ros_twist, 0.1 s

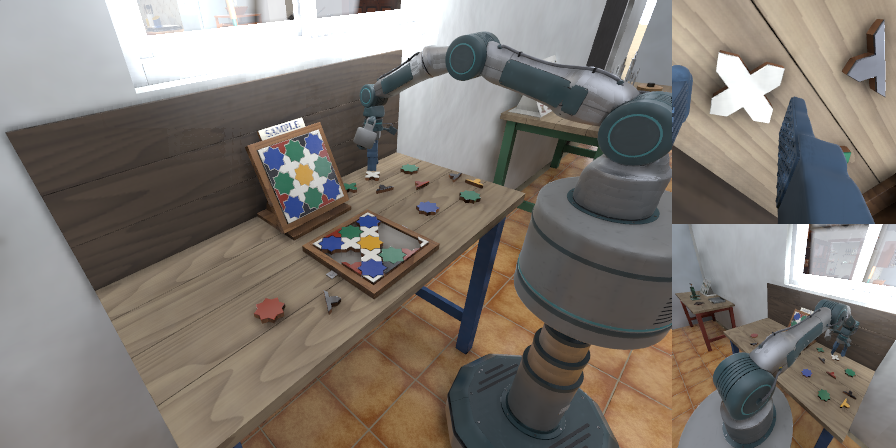R 702 247 56, -16 10 -98, -82 54 19, 62. Base. Camera -362 837 611, 77 -32 -55, -40 -91 -4

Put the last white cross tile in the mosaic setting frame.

twist: {linear: {x: -0.002, y: -0.003, z: -0.033}, angular: {x: 0.00, y: 0.00, z: 0.00}}
gripper: {position: 0.062}
cmd_vel: {linear: {x: 0.000, y: 0.000}, angular: {z: 0.00}}
